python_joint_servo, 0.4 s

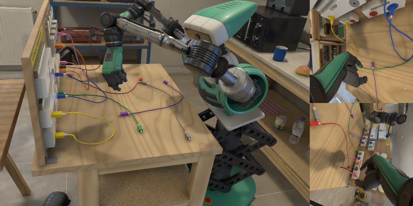R joints 146 79 -90 118 97 -64 -40, 555 -265 181, 66 -25 -71, 35 94 0, 18, tips 15 23 124, 15 70 125, 6 43 74, -10 40 66, -21 39 60. L joints 148 18 -112 64 111 -114 79, 572 136 130, -51 -10 -85, -57 -71 42, 18, tips 14 -24 125, 15 -70 125, 6 -44 74, -10 -40 66, -21 -39 60. Torso joints 89. Base. Camera 715 1016 569, -26 -83 -50, -96 25 9
right.servo_j([2.556, 1.378, -1.569, 2.064, 1.693, -1.118, -0.697])
right.gripper.move(0.018)
right.move_thumb(0.015, 0.023, 0.124)
right.move_index(0.015, 0.070, 0.125)
right.move_middle(0.006, 0.043, 0.074)
right.move_ring(-0.010, 0.040, 0.066)
right.move_little(-0.021, 0.039, 0.060)
left.servo_j([2.577, 0.321, -1.954, 1.123, 1.943, -1.990, 1.376])
left.gripper.move(0.018)
left.move_thumb(0.014, -0.024, 0.125)
left.move_index(0.015, -0.070, 0.125)
left.move_middle(0.006, -0.044, 0.074)
left.move_ring(-0.010, -0.040, 0.066)
left.move_little(-0.021, -0.039, 0.060)
torso.move(0.089)
base.move(0.000, 0.000, 0.000)

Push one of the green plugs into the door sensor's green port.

right.servo_j([2.557, 1.378, -1.568, 2.064, 1.694, -1.120, -0.697])
right.gripper.move(0.019)
right.move_index(0.015, 0.070, 0.126)
left.servo_j([2.637, 0.435, -2.027, 1.480, 1.706, -1.913, 1.139])
left.move_thumb(0.014, -0.023, 0.125)
left.move_index(0.015, -0.069, 0.126)
